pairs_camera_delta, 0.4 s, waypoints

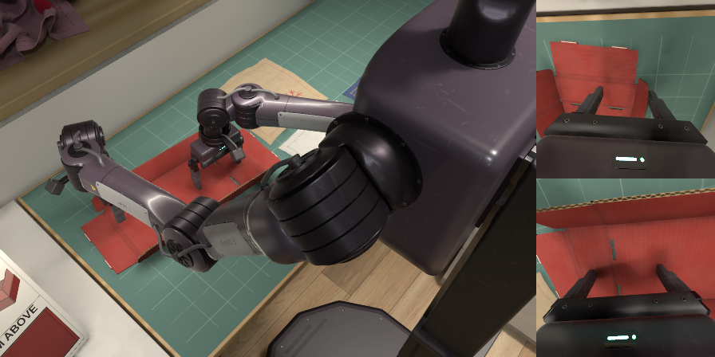R -120 -18 1230, -4 61 79, -74 51 -43, 110. L -351 58 1134, 0 63 78, -67 -58 47, 80. Base. Camera 979, 3 -61 -79

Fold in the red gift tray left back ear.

R: position x=+4 y=+12 z=+9 rotation rx=-0.6 ry=+0.4 rz=+0.0 | L: position x=+10 y=+9 z=-13 | base forward=+0 left=+0 turn_left=+0.0
